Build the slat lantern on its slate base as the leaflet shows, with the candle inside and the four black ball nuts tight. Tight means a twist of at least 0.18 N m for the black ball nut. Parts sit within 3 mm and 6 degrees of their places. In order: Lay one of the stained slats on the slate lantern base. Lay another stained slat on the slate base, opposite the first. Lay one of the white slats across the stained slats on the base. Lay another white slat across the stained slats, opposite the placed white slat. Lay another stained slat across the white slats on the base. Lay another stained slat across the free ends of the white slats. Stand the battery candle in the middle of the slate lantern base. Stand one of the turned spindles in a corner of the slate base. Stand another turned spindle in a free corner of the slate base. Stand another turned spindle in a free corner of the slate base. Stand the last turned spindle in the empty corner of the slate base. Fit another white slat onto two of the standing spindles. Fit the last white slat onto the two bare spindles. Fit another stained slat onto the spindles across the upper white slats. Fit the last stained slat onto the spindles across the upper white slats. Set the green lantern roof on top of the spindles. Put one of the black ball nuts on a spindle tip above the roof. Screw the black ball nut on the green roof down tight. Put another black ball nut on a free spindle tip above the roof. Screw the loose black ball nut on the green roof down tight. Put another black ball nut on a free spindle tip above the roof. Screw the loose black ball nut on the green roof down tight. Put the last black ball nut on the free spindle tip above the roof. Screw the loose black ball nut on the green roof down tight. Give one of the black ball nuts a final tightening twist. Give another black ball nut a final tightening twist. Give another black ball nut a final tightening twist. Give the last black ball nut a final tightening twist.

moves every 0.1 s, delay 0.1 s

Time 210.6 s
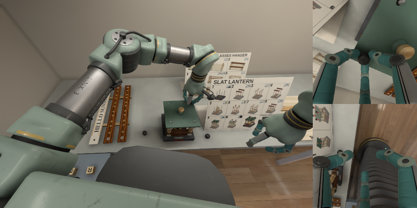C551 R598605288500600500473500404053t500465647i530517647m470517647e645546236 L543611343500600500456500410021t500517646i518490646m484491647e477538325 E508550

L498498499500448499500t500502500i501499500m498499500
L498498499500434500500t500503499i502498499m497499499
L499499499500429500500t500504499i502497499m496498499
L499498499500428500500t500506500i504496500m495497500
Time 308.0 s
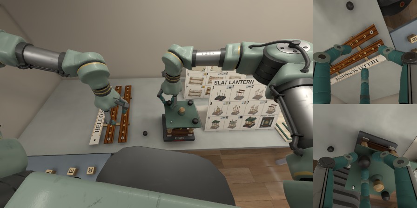C551 R518611342501600500600499504035t500474646i522513646m477513647e579537311 L455606319500600500504500400062t500539647i534481647m466481646e390523305 E508550

R501499498500428500500
R501498499499428500500e497495500
R501499498499428500500
R501499499499427500500
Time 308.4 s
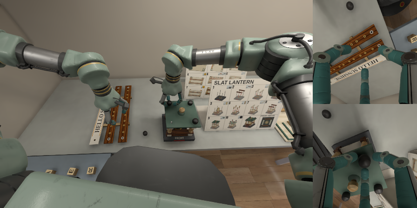C551 R518611342501600500561499579035t500474646i522513646m477513647e579534310 L455607319500600500504500400062t500539647i534481647m466481646e391523305 E508550

R501499499500429501500
R501498499500435500500
R501498498500445500500
R501499498500465500500
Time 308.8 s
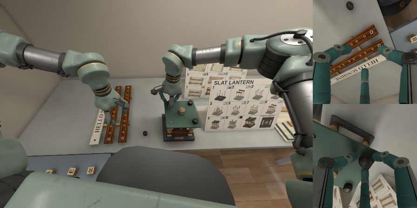C551 R518611342501600500487500599035t500474646i522513646m477513647e578532310 L455607319500600499504499400062t500539647i534481647m466481646e391523305 E508550

R501499498499483500500
hold
R501498499500499500500
hold
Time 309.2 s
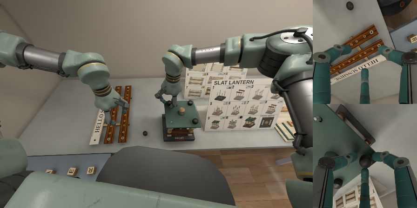C551 R518611342501600500472500596035t500474646i522513646m477513647e577531310 L455607319500600500504500400062t500539647i534481647m466481646e391523305 E508550

Rt500504500i497498500m504497500
Rt500508500i493496500m507496500
R501499499500501500500t500503499i495497499m505497498
R501499499500502500500t500502500i498499500m503498500
R501499499500504500500t500501500i498499499m502499499
